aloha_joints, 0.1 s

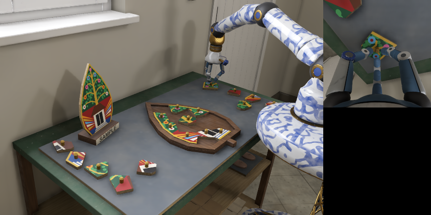R joints 23 64 -1 55 1 61 -62, 626 -247 62, 0 0 -100, 78 62 0, 23, tips 0 -19 147, 16 10 147, -17 10 147. Torso joints 509. Base. Camera -149 1094 653, 56 -69 -45, -75 -65 6
[0.408, 1.124, -0.009, 0.963, 0.009, 1.058, -1.090, 0.16, 0.000, -0.019, 0.147, 0.016, 0.010, 0.147, -0.017, 0.010, 0.147, 0.509, 0.000, 0.000, 0.000]

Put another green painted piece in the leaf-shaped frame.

[0.408, 1.151, -0.009, 0.959, 0.009, 1.035, -1.090, 0.13, 0.000, -0.016, 0.147, 0.013, 0.008, 0.147, -0.014, 0.008, 0.147, 0.509, 0.000, 0.000, 0.000]
